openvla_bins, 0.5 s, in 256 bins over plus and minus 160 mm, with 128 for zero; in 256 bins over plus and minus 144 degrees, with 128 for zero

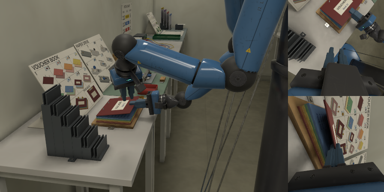R -50 37 1292, -97 9 21, -15 -94 -31, 2. L -58 -3 1008, -2 62 79, 93 -27 23, 16. Base. Camera 533, 0 -94 -34

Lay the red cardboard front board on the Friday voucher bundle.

128 128 128 128 128 128 74 128 128 128 128 128 128 42 128 128 128
